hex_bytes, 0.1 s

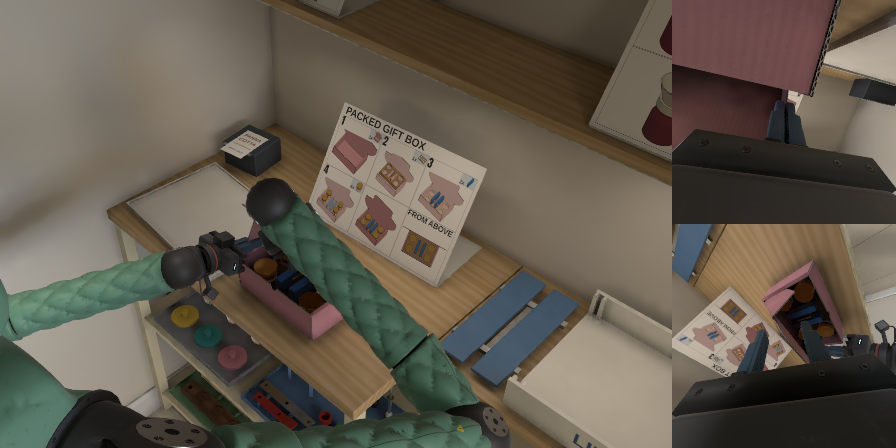R -54 970 1056, 25 89 39, -86 39 -33, 46. L -180 1114 1247, 68 25 69, -71 1 70, 2. Base. Camera 1225, 0 65 76, 100 0 0

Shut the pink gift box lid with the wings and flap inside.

77D7A27C879A84574B946800800800800800800FFF800800800
